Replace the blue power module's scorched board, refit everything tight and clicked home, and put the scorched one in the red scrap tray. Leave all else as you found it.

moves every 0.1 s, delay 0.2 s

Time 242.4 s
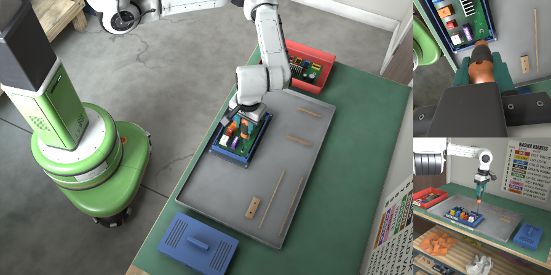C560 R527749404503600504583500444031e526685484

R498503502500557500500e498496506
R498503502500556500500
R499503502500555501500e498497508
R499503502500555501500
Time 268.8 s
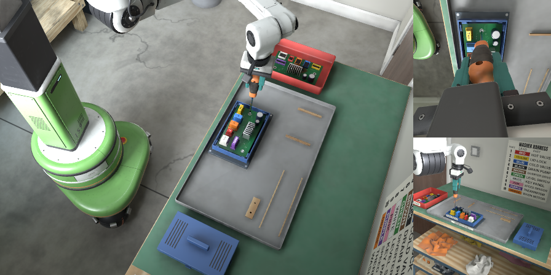C560 R536748443501600504596500473032e505699517

hold
R499502500500524501500e501492501
R499502500500548501500
R498502500500557500500
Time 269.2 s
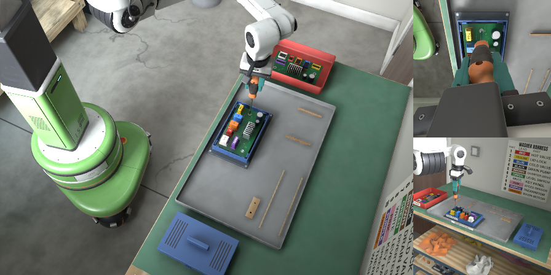C560 R536749442502600503595499470032e505700517

R498502500500556500500e498491505
R498502501500555500500
R498502501500555500500
R499502502500555500500e497491504
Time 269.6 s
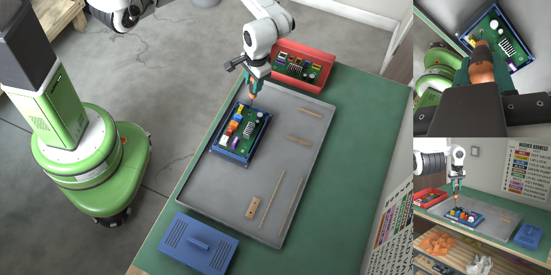C560 R535749443503600502545500411032e505695519

R499502502500555501500
R499502502500555501500
R499502501500555500500
R500502501501555501500
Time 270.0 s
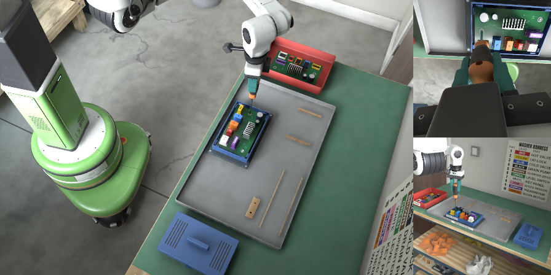C560 R535749444504600499469500405032e503692521

R500502502501555501500
R500502502500554501500e498505501
R500502502500554501500
R501502501501555501500
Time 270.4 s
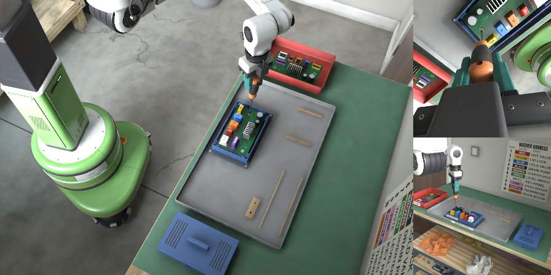C560 R535749444502600497411501455031e503690522

R501502501501555501500
R501502501501555501500
R501502500501555500500
R501502500501555500500
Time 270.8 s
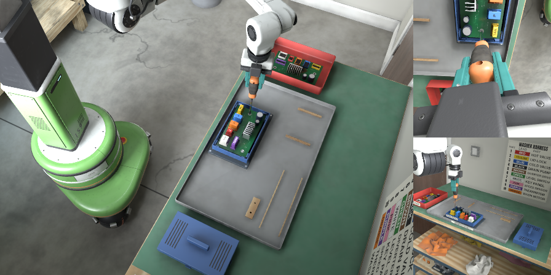C560 R536749444499600496405501531031e502691522

R501502500501555501500e504505495
R501502499501555501500
R501502499501555500500
R500502499501555500500
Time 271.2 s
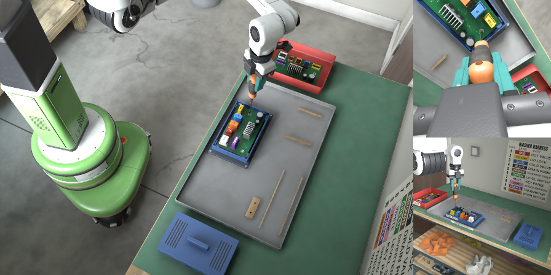C560 R537749444497600498455501589031e504691521

R500501499500551500500e503503496
R500497499501533500500
R500493500501511500500
R500493501501489500500
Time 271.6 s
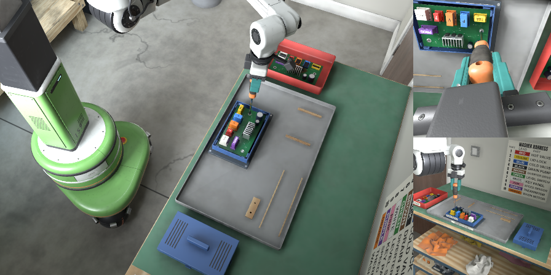C560 R537749444497600500526500597031e505691519

R500497501500473500500
R499500501499458500500e496505503
R499500502500448500500
R498499502500443500500
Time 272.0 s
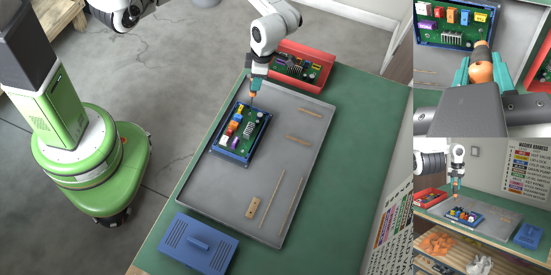C560 R537747444497600500504500600031e506691519

R498499501500442500500e495507504
R498500501500441500500
R498499500500441500500
R498499500500442500500e496508502
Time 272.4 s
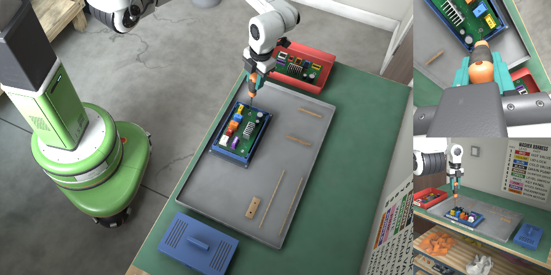C560 R536747445498600498429500571031e503695521

R497500500500442500500
R497500499500442500500
R498500499500441500500e499509498
R499499498500441500500
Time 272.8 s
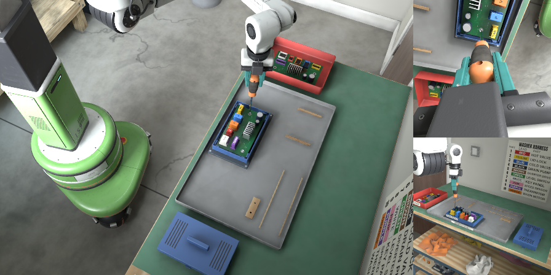C560 R535747444500600496400500494031e502698521

R499499498500442500500
R499500498500442500500e501510495
R499500498500441500500
R500499497500441500500e503510493
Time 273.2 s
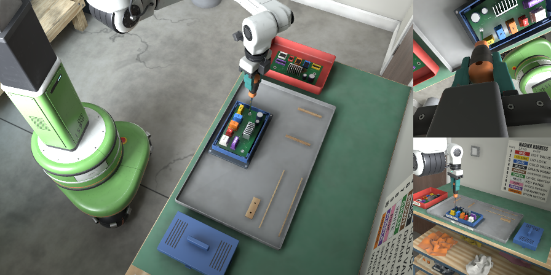C560 R535747444503600498439500421031e501703520

R500500497500442500500e504507493
R501499498500443500500e505495498
R501499499500444500500e507479501
R502499499500443500500e508468504
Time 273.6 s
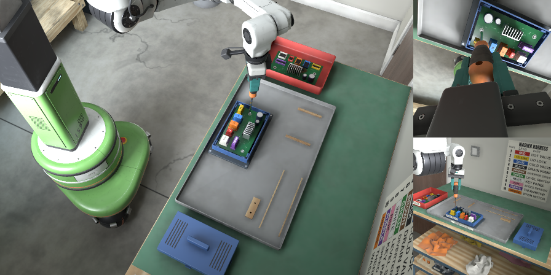C560 R535747443504600501519500402031e503706517

R502500499499443500500e506476501
R501500499499450500500
R501499500500461500500
R501500500500477500500
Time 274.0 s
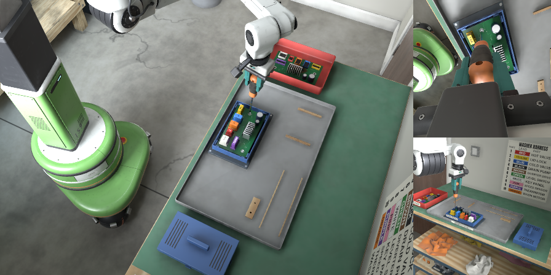C560 R536747442502600503585500447031e505697518

R500501500500491499500
R499505500e500500499
R499507500500500500500
R500505500
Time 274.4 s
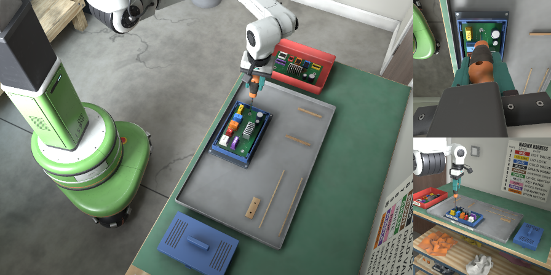C560 R536748442501600503596500473031e506699517

hold
hold
R499502500500524500500
R498502500500548500500e499491504
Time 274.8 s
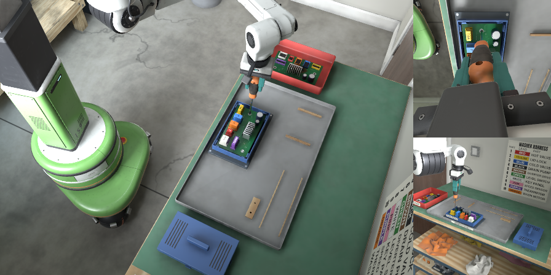C560 R536749442501600503596500473031e505699517

R498502500500557500500
R498502501500556500500
R498502501500555500500e497491505
R498502501500555500500
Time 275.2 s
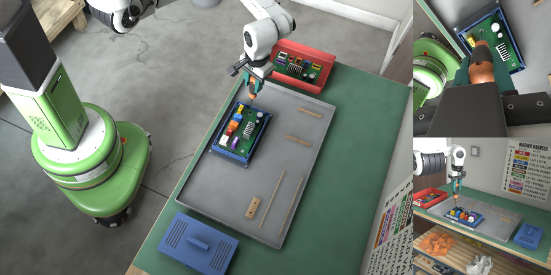C560 R535749443503600502562500421031e505696518

R499503501500555500500
R499503502500555501500e497492505
R499503502500555501500
R499503502500555500500e496502503
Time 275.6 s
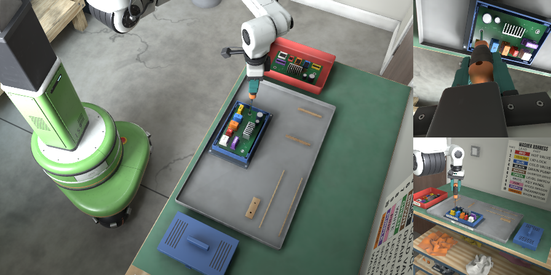C560 R535749443504600500488500401031e504693520

R500503502501555500500
R500503502500555501500
R501503502500555501500
R501503501501555500500
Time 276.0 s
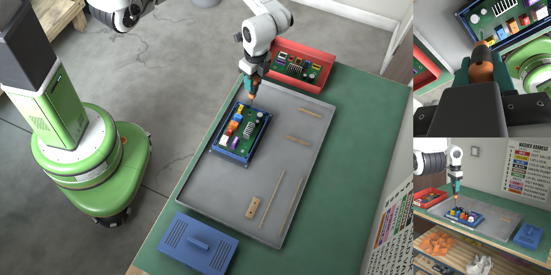C560 R535749444503600497421500439031e502692522

R501503501501554500500
R501503501501554501500
R501503501500555501500e502505497
R501503500501555500500
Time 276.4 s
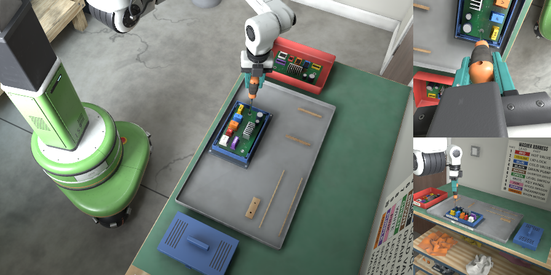C560 R536749444500600496401500512031e502690522

R501503500501555500500
R502503499501555501500e505502495
R501503499501555501500
R501503499501555500500
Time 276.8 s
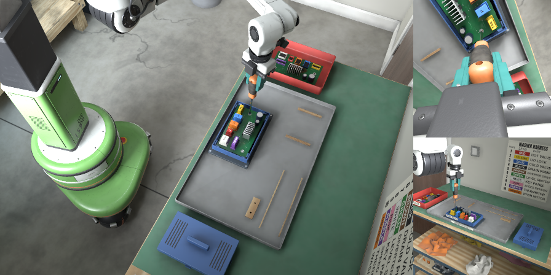C560 R536749444497600497438501579031e503691521

R500503499500555500500e503503496
R500502499500551500500
R500497499501533500500e503503496
R500493500501511500500
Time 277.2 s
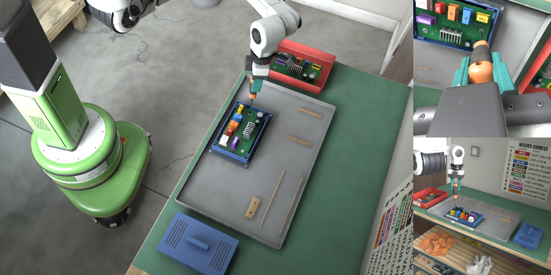C560 R537749444497600500511500599031e505691519

R500493501500489500500e500497500
R499497501500473500500e498498503
R499499501500458500500
R499500501500448500500e496506503
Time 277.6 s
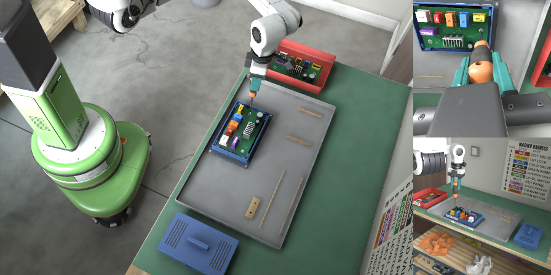C560 R537747444497600501518500598031e506691519

R499499502500443500500
R498499502500442500500
R497500501500442500500e494508505
R497500500500442500500
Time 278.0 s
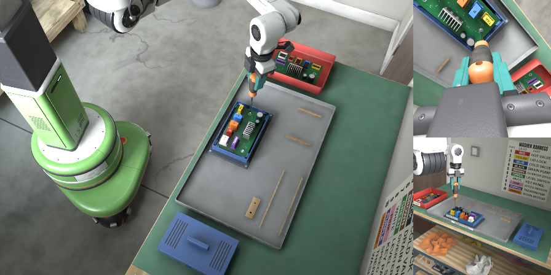C560 R537747444497600498446500584031e504693520

R498500500500441500500
R498499500500441500500e497508501
R498499499500442500500
R498499499500442500500
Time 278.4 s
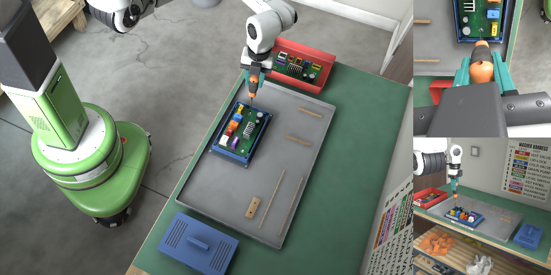C560 R536747445500600496401500514031e502698521

R498500498500441501500e500509497
R498500498500441501500
R499500498500442500500
R499500497500442500500e502511494
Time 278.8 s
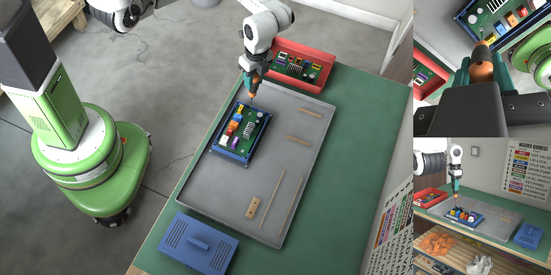C560 R535747444502600497424500435031e501701521

R500499497500441500500
R501499497500442500500e504506493
R501499498500443500500e505496496
R501500499500443500500e507481500
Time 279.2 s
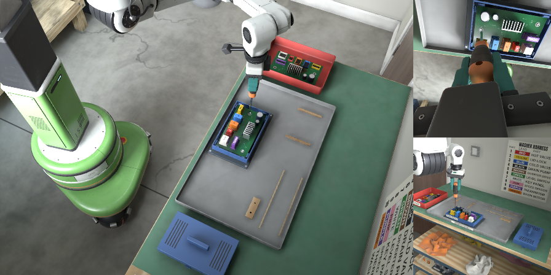C560 R535747443503600500499500400031e502706518

R501500499500443500500e508473501
R502499499500443500500e507475501
R502499499500450500500
R501500500500461500500e502501497
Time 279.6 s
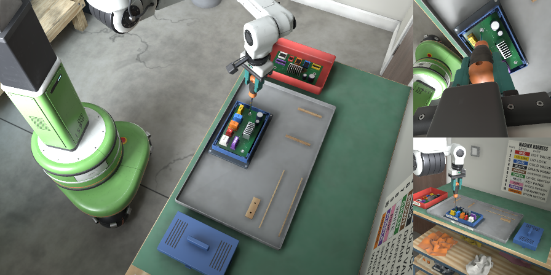C560 R535747442502600503573500431031e505700517

R501501500500477500500
R500501500
R500504500
R499507500500500500500
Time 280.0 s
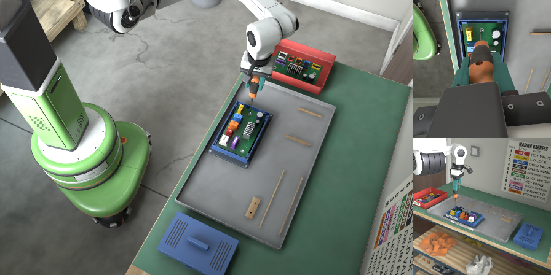C560 R536748442501600504596500473031e506698517

R500506500
R499503500500500500500
hold
hold
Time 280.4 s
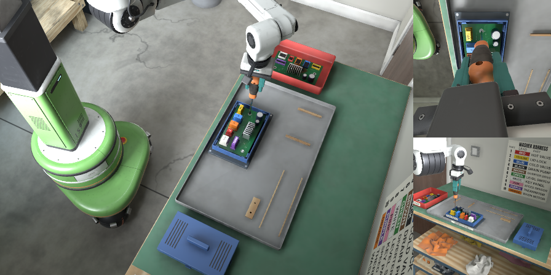C560 R536749442501600504596500473031e506699517

R500503500
R500503500500511500500
R499503500499534501500e498495504
R499503501499551501500
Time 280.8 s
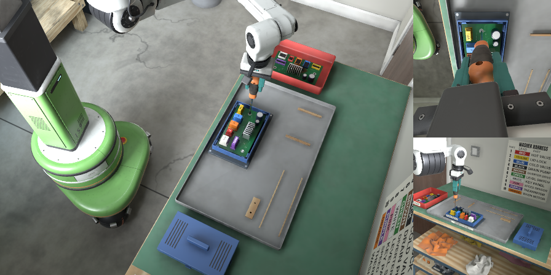C560 R536749442501600504596500472031e506699517

R498503501499556500500e497490506
R498503500500555500500
R498503500500555500500
R498503501500555501500e497494505
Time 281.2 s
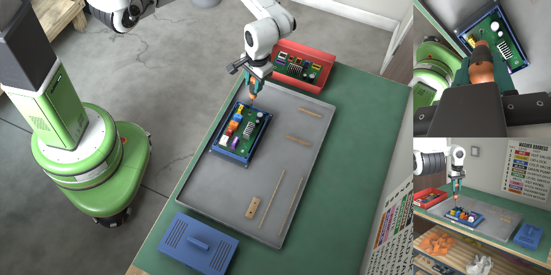C560 R535749443503600502555500417031e505696519

R498503502500555501500
R498503502500555501500e497492505
R499503502500555501500
R499503502500555501500e498502501
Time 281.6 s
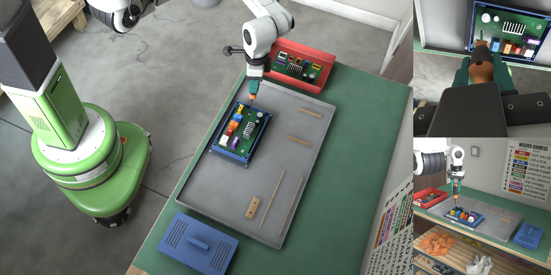C560 R535749443503600500480500402031e504692520

R499503501501555501500
R499503501501555501500
R500503502500555501500
R500503502500554501500
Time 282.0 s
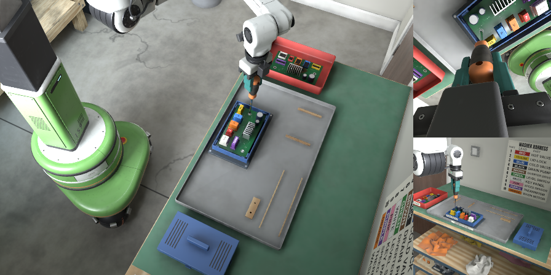C560 R535749444502600498417501445031e503691522

R500503502500554501500
R501503501501555501500e501504499
R501503501501555501500
R501503500501555500500
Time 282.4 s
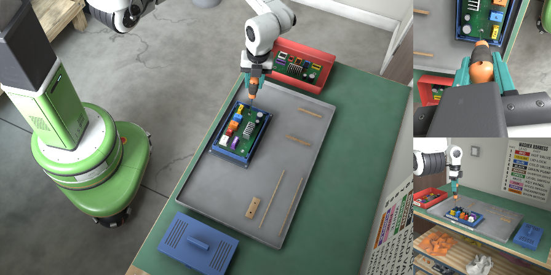C560 R536749444500600497402501519031e503690522

R501503500501555500500
R501503500501555500500e504502495
R501503500501555500500
R501503500501555500500
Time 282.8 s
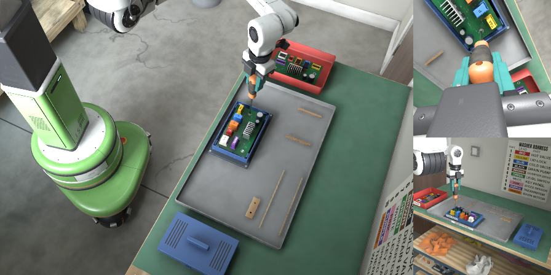C560 R536749444498600498445501583031e504691521

R501503499501555500500e504503495
R501501499501545500500
R500495500501524500500e502503497
R500492501501501500500e501500499
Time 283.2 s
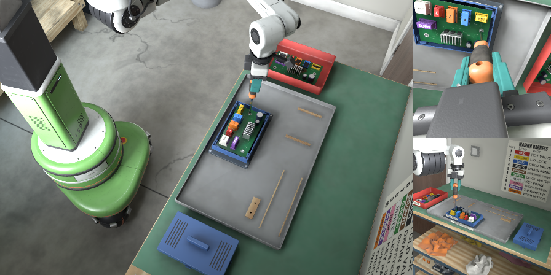C560 R537749444497600500519500598031e505691519

R499494501500482500500e500496500
R499498500500467500500e499496502
R499500501500453500500
R498500502500445500500
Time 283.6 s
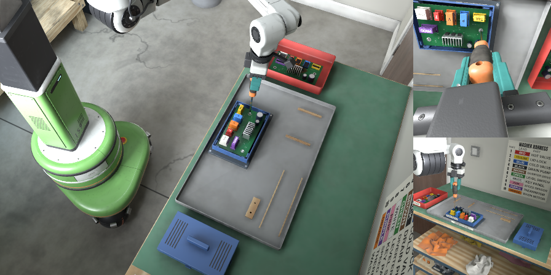C560 R537747444497600500513500599031e505691519

R498500502500442500500e495509503
R498499501500442500500
R498499500500442500500e497507501
R498500500500442500500
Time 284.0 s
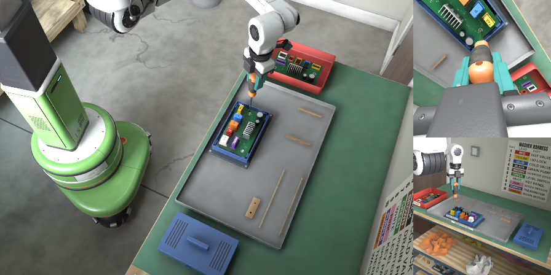C560 R536747445498600498438500579031e504694520

R498500499501442500500e498507501
R498500499500441500500
R498499498500441500500
R498499499500442500500e499510498
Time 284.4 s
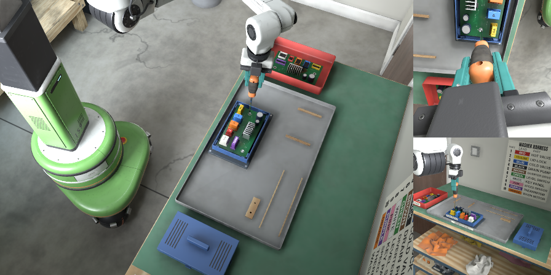C560 R535747444500600498400500506031e502697521

R499499498500442500500
R500500498500441500500e501508496
R499500497500441501500
R500499498500442500500
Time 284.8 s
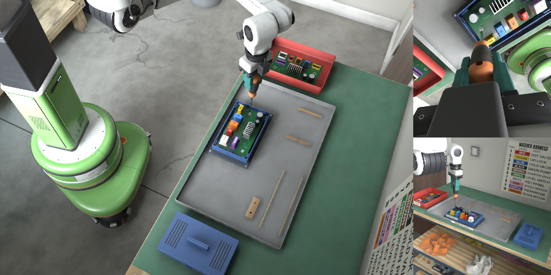C560 R535747444502600498430500429031e502701520

R501500498500443500500e502511494
R501500498500444500500e504497497
R501499499500445500500e506482501
R501499499500444500500e506478502
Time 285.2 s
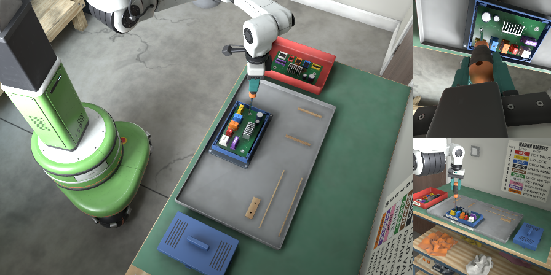C560 R535747443502600500506500400031e502706518

R501500499500443500500e506478501
R502499499500445500500e505484499
R502499500500453500500
R501500501500465500500e500501500
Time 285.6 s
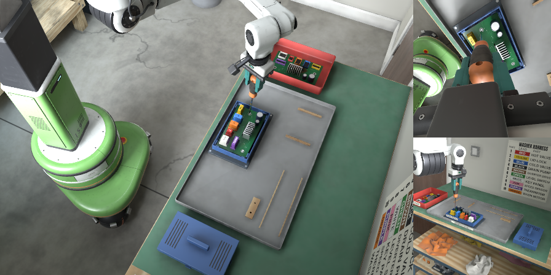C560 R536747442501600502577500436031e505698518

R500501500500481500500
R500502500
R500506500
R500508500
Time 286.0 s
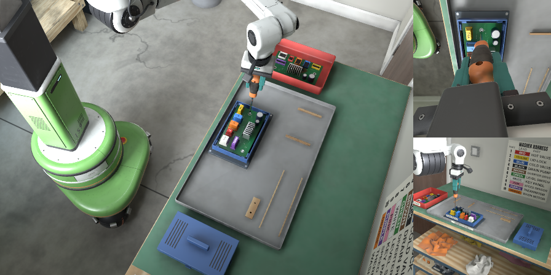C560 R536748442500600503596500473031e506697517

R499505500
hold
hold
R499503500500524500500
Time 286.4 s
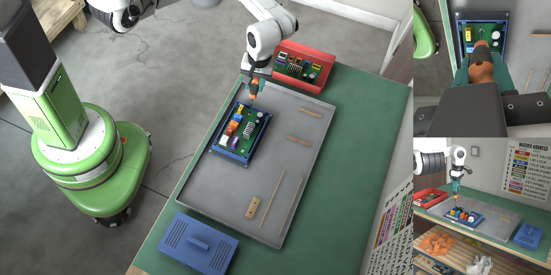C560 R536749442501600503596500473031e505698517

R497503500500548500500e499493503
R497504501500557500500
R498504501500556500500e498491504
R498504501500555500500e498490504
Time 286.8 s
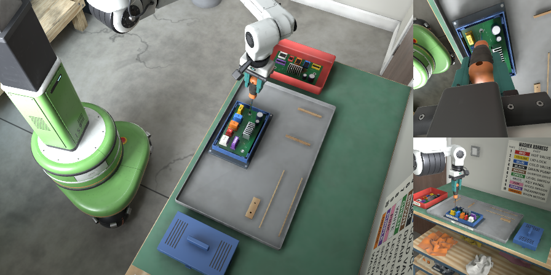C560 R535749442502600502576500435031e505697518

R498504501500555500500
R499504502500555500500
R499504502500555500500
R499504502500555500500
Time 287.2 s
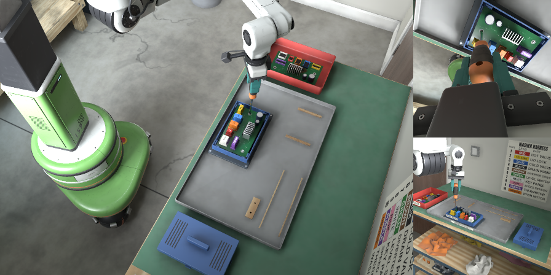C560 R535749443503600500508500400031e504692520

R500504502501555500500
R500504501501555501500
R500504502501555501500e499505500
R500504502500555500500
